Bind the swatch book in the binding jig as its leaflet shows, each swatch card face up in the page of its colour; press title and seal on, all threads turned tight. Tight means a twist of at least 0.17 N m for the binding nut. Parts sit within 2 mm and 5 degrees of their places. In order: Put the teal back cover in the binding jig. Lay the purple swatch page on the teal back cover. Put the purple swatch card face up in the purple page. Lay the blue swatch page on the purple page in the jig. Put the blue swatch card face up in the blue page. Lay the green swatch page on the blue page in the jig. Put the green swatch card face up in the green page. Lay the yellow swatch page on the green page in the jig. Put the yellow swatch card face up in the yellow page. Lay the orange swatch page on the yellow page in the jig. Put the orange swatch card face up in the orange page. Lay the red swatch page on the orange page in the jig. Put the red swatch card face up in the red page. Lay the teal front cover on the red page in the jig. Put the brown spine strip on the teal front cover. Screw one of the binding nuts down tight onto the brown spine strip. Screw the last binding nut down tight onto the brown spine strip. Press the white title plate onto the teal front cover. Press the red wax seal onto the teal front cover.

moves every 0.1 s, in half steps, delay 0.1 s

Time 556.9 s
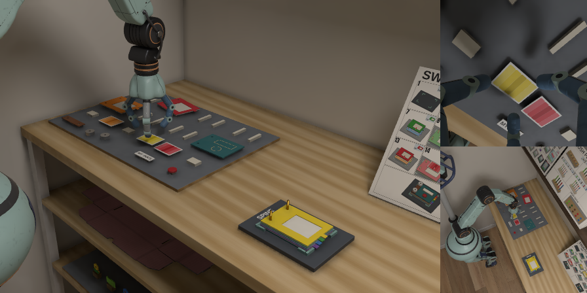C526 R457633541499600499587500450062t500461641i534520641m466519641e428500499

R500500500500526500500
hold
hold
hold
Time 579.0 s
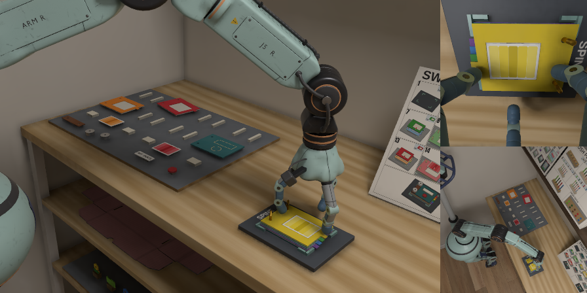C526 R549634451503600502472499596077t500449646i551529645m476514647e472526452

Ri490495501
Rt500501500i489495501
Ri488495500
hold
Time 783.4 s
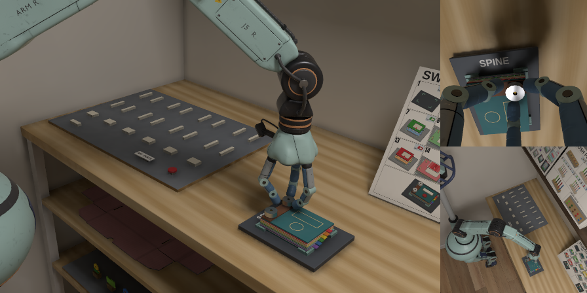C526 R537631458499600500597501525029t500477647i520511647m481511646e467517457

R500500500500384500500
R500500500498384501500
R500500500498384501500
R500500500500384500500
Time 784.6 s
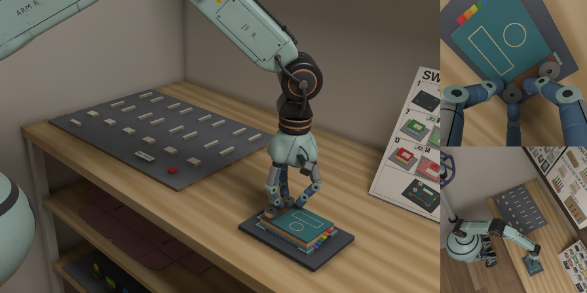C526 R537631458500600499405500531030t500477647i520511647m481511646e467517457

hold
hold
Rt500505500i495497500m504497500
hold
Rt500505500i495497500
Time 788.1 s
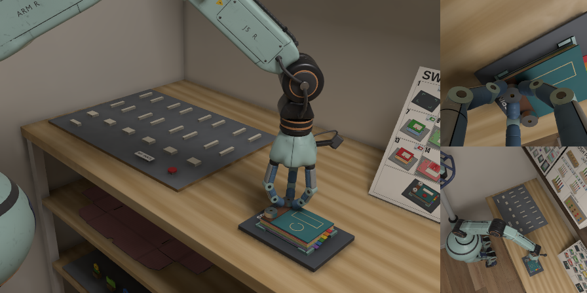C526 R537631458499600499467499406018t500482646i513508646m484509646e467518457

R500502500501616498500
R500502500501608498500
R499502502500568500500
R499502502500524500500
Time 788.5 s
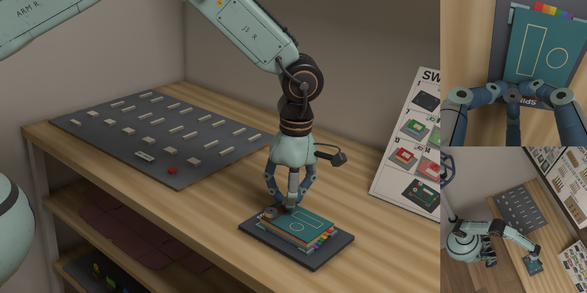C526 R537632457500600500407500463018t500483646i513508646m484509646e467517457

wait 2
Rt500505498i493497497m507495497
Rt500501500i499500500m501500500
Rt500498500i502501500m498501500
Rt500496500i503502500m496502500
hold
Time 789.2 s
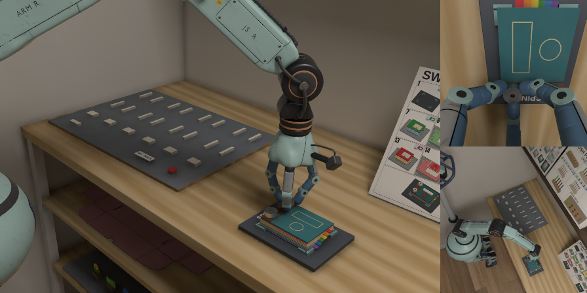C526 R537631458500600500404500474021t500482647i515509647m483510647e467517457

Rm498501500
hold
Ri501501500
R500498500500474500500
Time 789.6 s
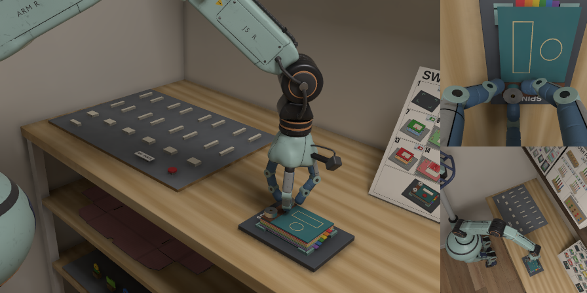C526 R537632458500600499404499473027t500478646i516510646m480511647e467517457

R500498500500426500500
R500496500500396500500i502501500
R499496502499386502500i502501500
R499496502499384502500t500499500i502501500
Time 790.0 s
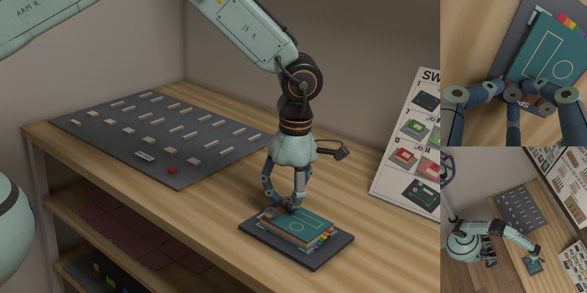C526 R537631458500600500434500425028t500478646i518511646m480511647e467517457

R500498500500384500500
R500500500500384500500
R500500500500382500500
R500500500500384500500
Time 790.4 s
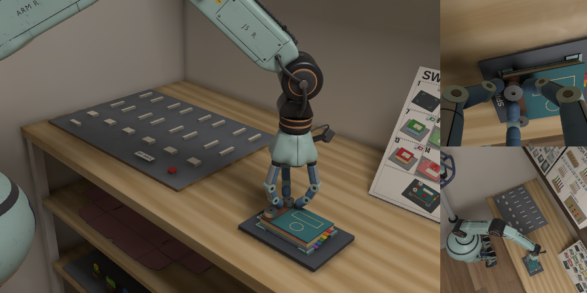C526 R537631458500600500516500401029t500477646i519511646m480511647e467517457

R500500500499384502500
R500500500498384501500
R500500500500384500500
R500500500500384500500
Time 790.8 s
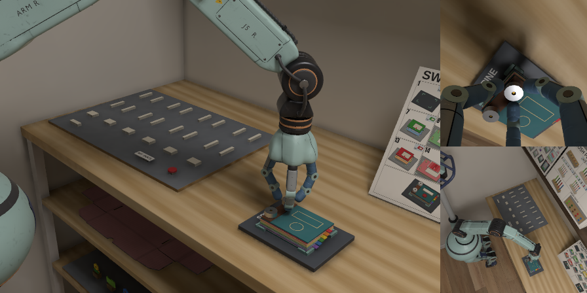C526 R537631458500600499587500450029t500477646i519512646m480511647e467517457

R500500500499384502500
R500500500499384502500
R500500500500384500500
R500500500500384500500
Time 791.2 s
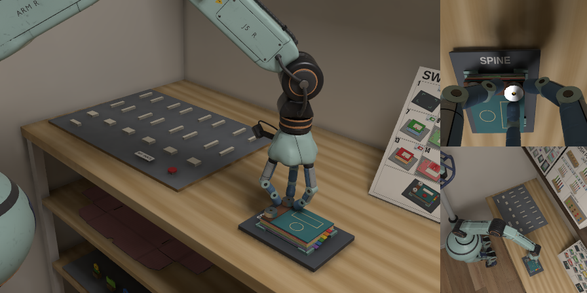C526 R537631458499600500593501536029t500477646i519512646m480511647e467517457

R500500500498386499500
R500500500498384501500
R500500500499382502500
R500500500500386500500
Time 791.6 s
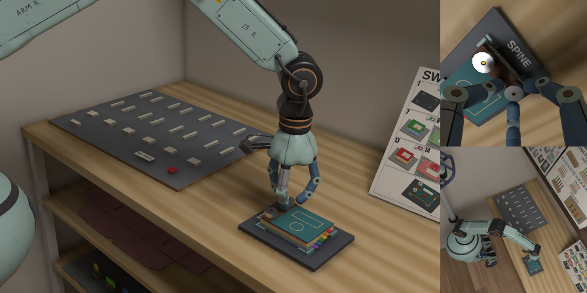C526 R537631458499600499532501595029t500477646i519512646m480511647e467517457

R500500500500386500500
R500500500499384502500
R500502500498384501500
R500502500498384499500
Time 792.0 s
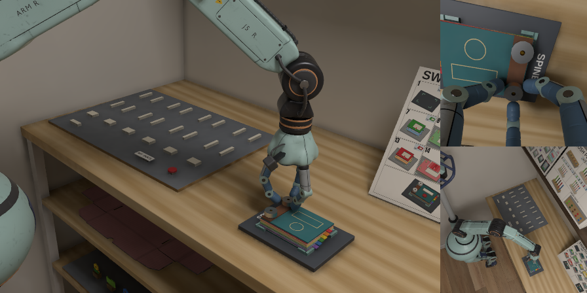C526 R537631458499600500447500585029t500477646i519512646m480511647e467517457

R500502500500384500500
R500500500500412500500
R500500500500458500500
hold
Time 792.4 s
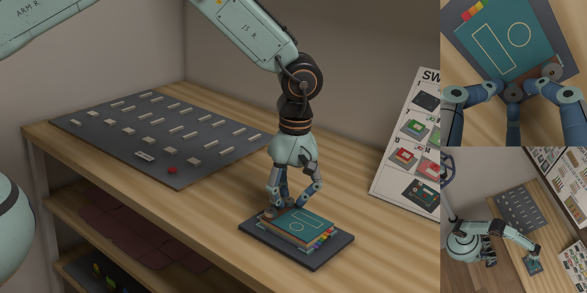C526 R537631458500600499404500528029t500477646i519512646m480511647e467517457

hold
Rt500504500i496498500m504498500
hold
Rt500504500i496497500m505498500
Rt500504500i496497500m505498500
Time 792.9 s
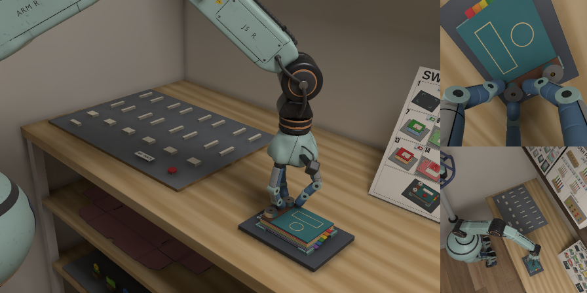C526 R537631458500600499404500527024t500480646i517510646m482510647e467517457

Rt500499500i496497500m501500500
Rt500503499i497498498m504498498
Rt500507497i492495495m509495495
Rt500509496i491495494m510494494
R500500500500508500500i491495495
R501500498500548500500t500507497
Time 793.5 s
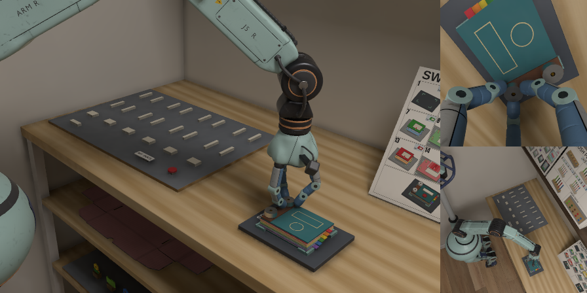C526 R537631458500600499404500527020t500482646i515509646m484509646e467517457

R501502498500592500500m509495496
R502502499500612500500i490495495m509494495
R502502499501616498500t500508497i489494495m511493495
R502502499501616498500t500509496i487493494m512492494
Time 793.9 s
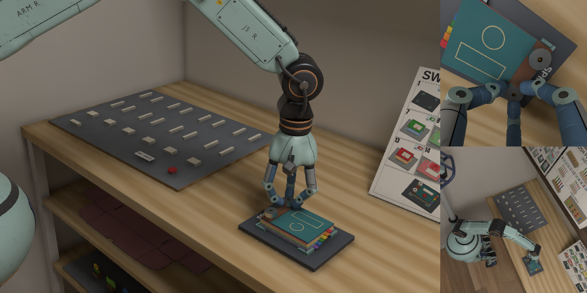C526 R537631458499600499434500575019t500482646i515509646m485509646e467517457

R501502498500616500500i486493493
R501502498502618501500
R501502498501616498500
R501502498501616498500
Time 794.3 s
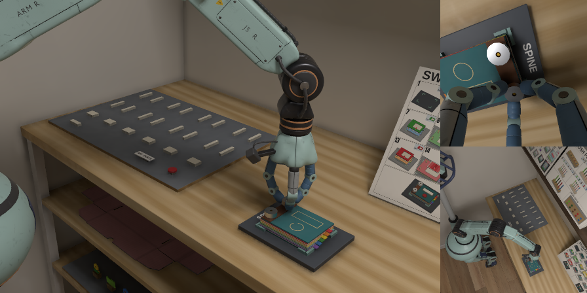C526 R537631458499600500517501599019t500483646i515509646m485509646e467517457

R501502498501616498500
R501502498500616500500
R501502498502614501500
R501502498501616498500
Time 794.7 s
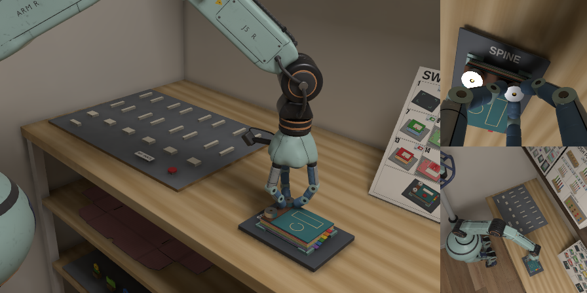C526 R537631458500600499587501550019t500483646i515509646m486509646e467517457

R501502498501616498500
R501502498500616500500
R501502498500616500500
R500502500501616498500
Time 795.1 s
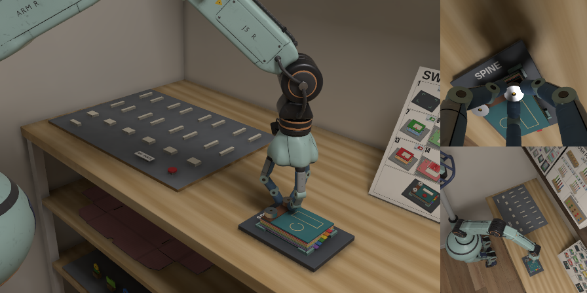C526 R537632458499600499593500464019t500482646i516508646m486508646e467517457

R500502500501616498500
R500502500501616498500
R500502500500616500500
R500502500500618500500
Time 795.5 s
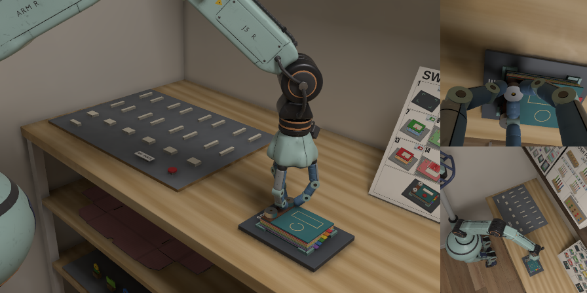C526 R537632458500600499532499405019t500482646i515508646m485508646e467517457

R502502501501616498500
R502502501501616498500
R502502501501618498500
R502502499500616500500
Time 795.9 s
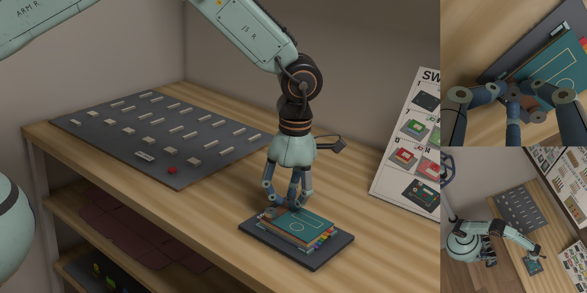C526 R537632458500600499447499415019t500482646i515509646m485508646e467517457

R502502499500608500500
R501502498500566500500
R500502500500524500500
hold
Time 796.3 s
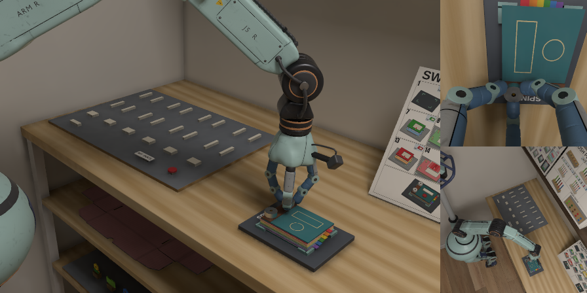C526 R537632458499600499404499472019t500482646i514509646m485508646e467517457

hold
Rt500507497i490494495m510495495
Rt500502499i497498499m503498499
Rt500499500i501501500m499501500
Rt500497500i503502500m497502500
Rt500497500
hold
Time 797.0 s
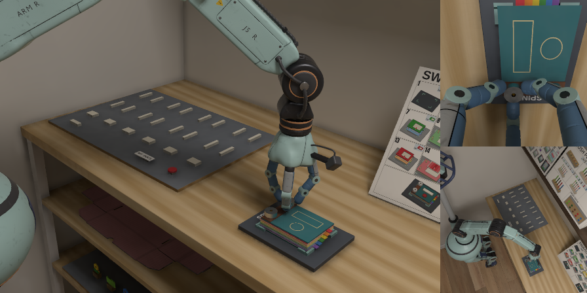C526 R537632458499600499404499474024t500480646i516510646m482509646e467518457

R500500500500492500500t500499500
R500498500500450500500
R500496500500406500500
R498496499500388500500i501500500m499501500
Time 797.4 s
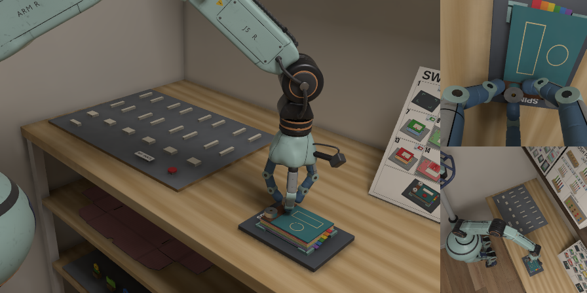C526 R537632458499600499414499449026t500479646i517511646m481510646e467517457

R498496499500386500500t500499500i502500500
R498498499500386500500
R500500500499384502500
R500500500499384502500
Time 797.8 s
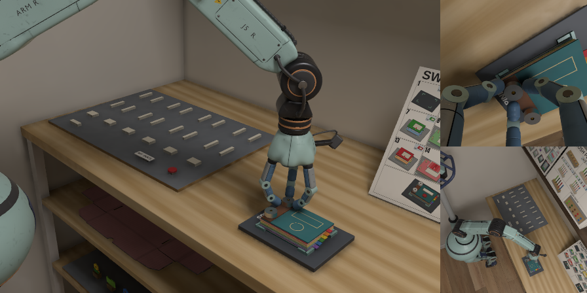C526 R537631458500600500484499401028t500478646i519511646m481511646e467517457

R500500500500384500500
R500500500500384500500
R500500500500384500500
R500500500499384502500
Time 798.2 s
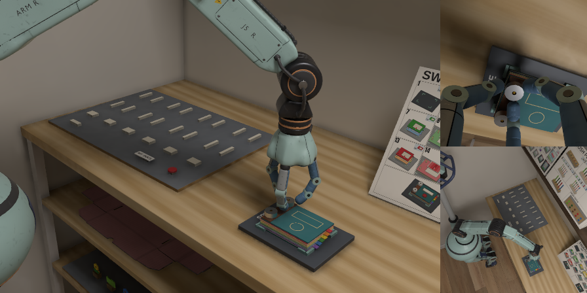C526 R537631458500600500566500425029t500478646i519511646m481511646e467517457

R500500500499384502500
R500500500500384500500
R500500500500384500500
R500500500498384499500
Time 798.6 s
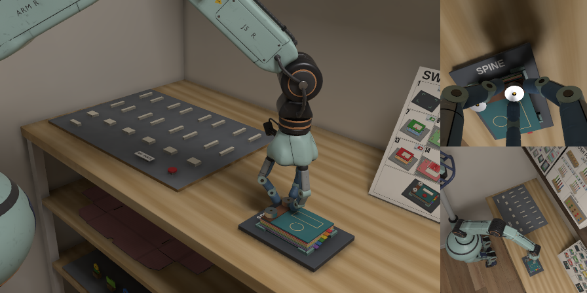C526 R537631458500600500600500503029t500478646i519511646m481511646e467517457

R500500500498384501500
R500500500499386502500
R500500500499384502500
R500500500500384500500
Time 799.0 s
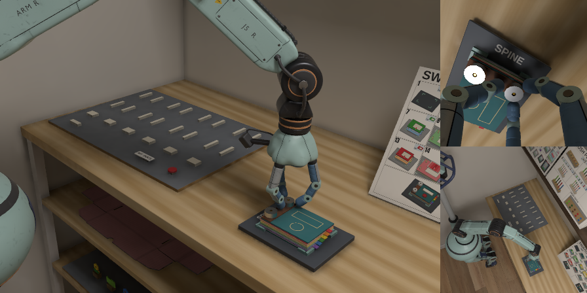C526 R537631458499600500561501579029t500478646i519511646m481511646e467517457

R500500500500384500500
R500500500500384500500
R500500500498384501500
R500502500498384501500
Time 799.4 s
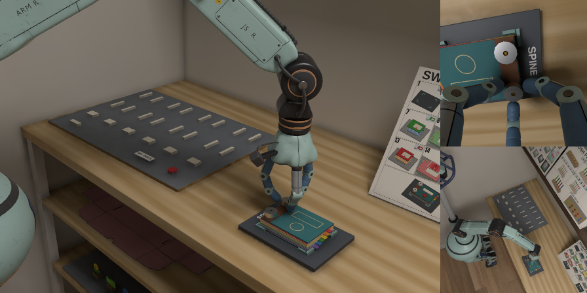C526 R537631458500600500478500598029t500478646i519511646m481511646e467517457

R500502500500384500500
R500502500500384500500
R500500500500392500500
R500500500500434500500
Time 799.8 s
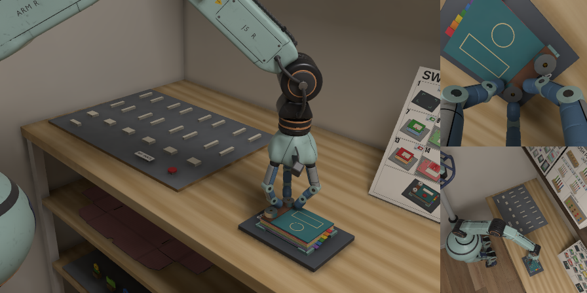C526 R537631458500600500411500545029t500478646i519511646m481511646e467517457

R500500500500476500500
hold
R500500500
Rt500504500i497498500m504498500
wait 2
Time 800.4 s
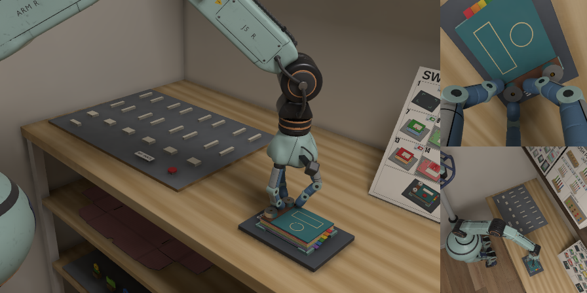C526 R537631458500600500404500527028t500478646i519511646m481511646e467517457

Ri497498500m504498500
Rt500499500i497498500m500501500
Ri496498500
Rt500504499i495498498m506496497
Rt500513495i486492492m516490491
R500500500500504500500t500516493i483490489m520488489
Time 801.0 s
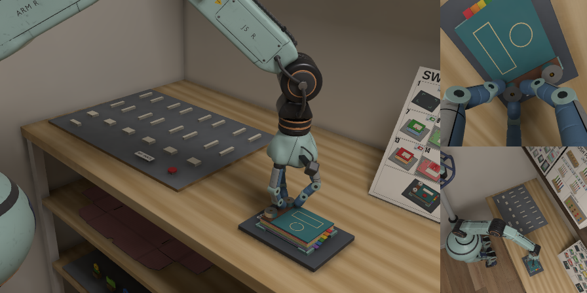C526 R537631458500600500404500527022t500480646i515508647m484510647e467517457

R502500499500526500500
R502502499500550500500
R505502497500562500500t500514493i482490489m518487489
R505502497500564500500t500516492i480488487m520485487
